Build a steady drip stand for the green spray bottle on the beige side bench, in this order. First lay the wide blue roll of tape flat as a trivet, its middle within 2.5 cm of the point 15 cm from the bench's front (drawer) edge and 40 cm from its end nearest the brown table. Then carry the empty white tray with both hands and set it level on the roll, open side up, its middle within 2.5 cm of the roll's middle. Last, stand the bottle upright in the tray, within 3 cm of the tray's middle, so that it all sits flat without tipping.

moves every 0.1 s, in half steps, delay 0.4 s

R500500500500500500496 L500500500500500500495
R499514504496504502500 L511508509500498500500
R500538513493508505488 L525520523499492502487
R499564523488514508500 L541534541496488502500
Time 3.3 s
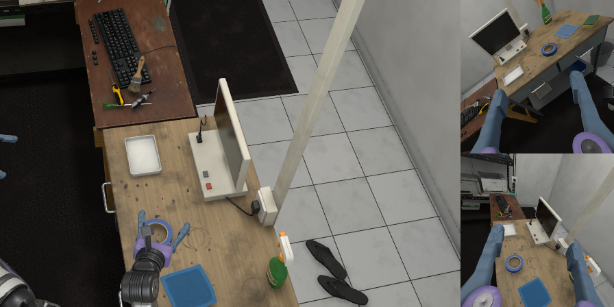C555 R501831424520530593598503479100e503888343 L386874489588548499489518402100e279901499

R497586532484520510491 L554546554495484503491
R495596535483522512500 L561552561495480503500
R496598533481522513492 L563552562495480503491
R496598533479522513500 L563554565495480503500
R495600532480522512492 L563554565495480503492
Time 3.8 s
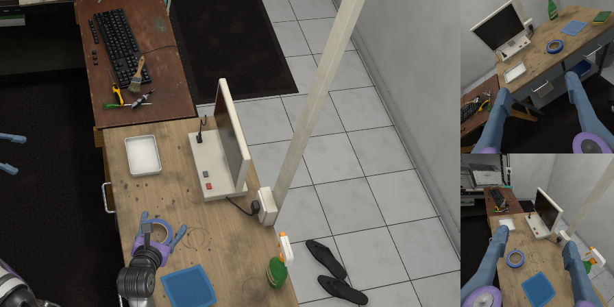C555 R501842428526538589595505470083e502890343 L393879495587549503495516401083e283903500

R495598532481522513500 L563552562493480502500
R495598532481522513492e511476512 L563552562495478503491
R496598533481522513500e512508546 L563554565495478503500
R495598535481522513494e508540569 L563554565495480503492
R493600533480520512500 L563554565495480503500
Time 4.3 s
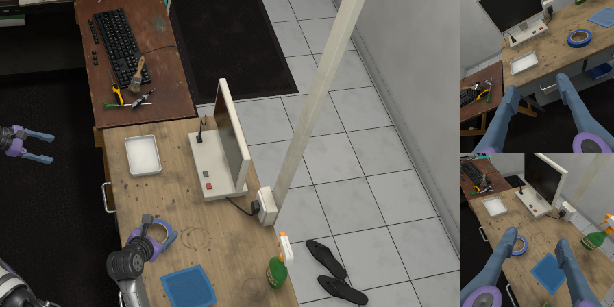C555 R499870437538557573586509449063e501890339 L411894513584552516512510401061e297910501

R492598532480520512497 L563554562495480503494
R492598532481522513500 L563552562496480502500
R493598533481522513500e494526557 L562554563495480503500
R495592532480520512500e501506550 L562552563495478503500
R496584527483520512500e500502544 L562552563495478503500
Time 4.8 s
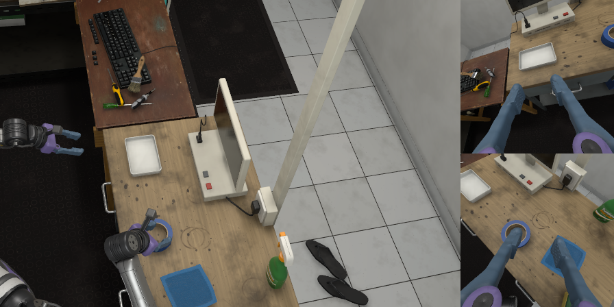C555 R498897446543573553572507431047e503894351 L428909530577557528531505405040e314914501

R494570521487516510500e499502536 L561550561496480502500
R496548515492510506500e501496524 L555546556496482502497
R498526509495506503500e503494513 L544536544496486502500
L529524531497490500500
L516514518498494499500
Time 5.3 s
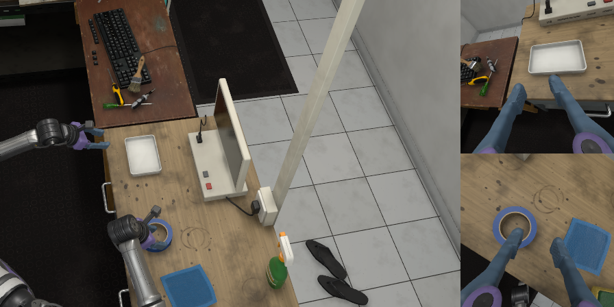C555 R496922455543585530556502417046e502901367 L446924547569561539548502412039e334913498

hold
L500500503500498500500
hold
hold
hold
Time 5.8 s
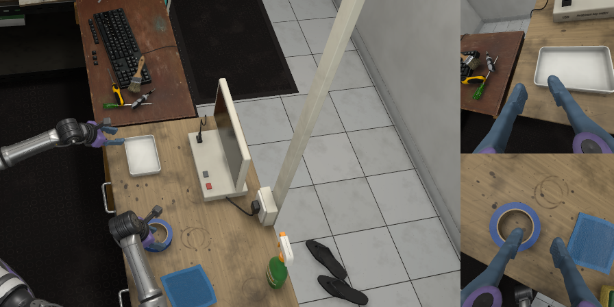C555 R496927456542587525552500415046e502900371 L455931556565563543556500417036e348908496

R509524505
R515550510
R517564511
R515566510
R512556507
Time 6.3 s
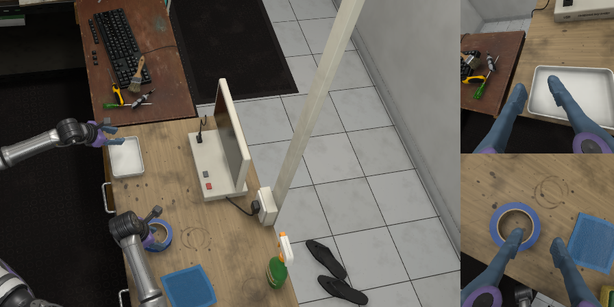C555 R496928457542587526552500415046e502900371 L455931556564563544556500417036e349908496

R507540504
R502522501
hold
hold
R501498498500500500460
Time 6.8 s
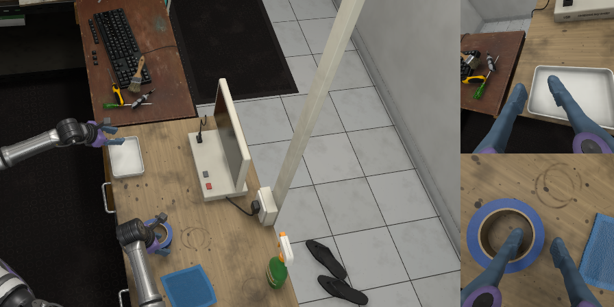C555 R500944459542587525552500415046e500905369 L455931556564563544556500417036e349908496

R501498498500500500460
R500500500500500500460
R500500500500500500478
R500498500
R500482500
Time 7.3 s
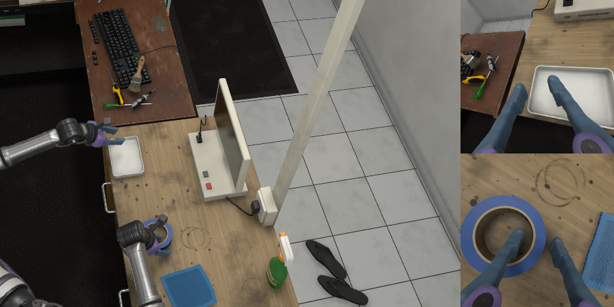C555 R500946459542587525552500415034e500906369 L455931556564563544556500417036e349908496

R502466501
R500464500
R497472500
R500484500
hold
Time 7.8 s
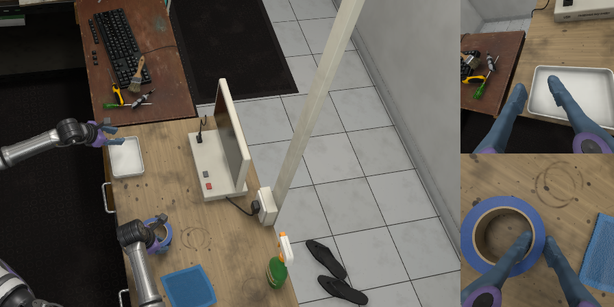C555 R501943459542587525552500415017e500905369 L455931556564563544556500417036e349908496

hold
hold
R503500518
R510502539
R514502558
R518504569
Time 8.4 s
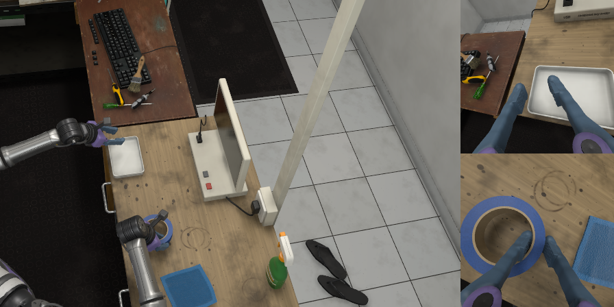C555 R500938459542587525552500415017e501904370 L455931556564563544556500417036e349908496

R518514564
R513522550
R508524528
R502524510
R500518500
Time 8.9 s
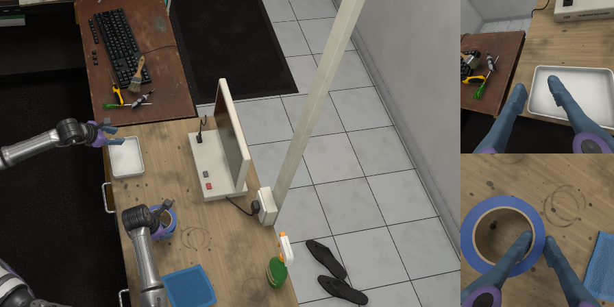C555 R504939471542588525552499415017e499905381 L455931556564563544556500417036e349908496

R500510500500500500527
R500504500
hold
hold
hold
